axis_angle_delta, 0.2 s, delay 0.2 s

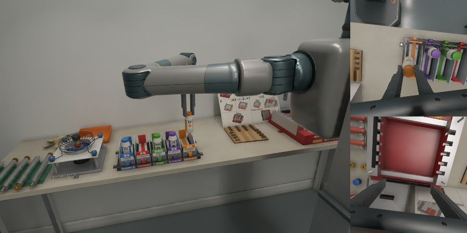R 603 -299 169, 0 0 -100, 0 100 0, 128. L 438 434 215, 1 0 -100, -24 97 0, 31. Base. Camera -518 654 601, 91 -14 -38, -18 -98 -6

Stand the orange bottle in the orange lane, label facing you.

right position: 0.0 0.0 0.0
left position: -4.5 2.1 -4.5; rotation: 0.04 1.00 0.03 0.5; gripper: 2.8
base: 0.0 0.0 0.0
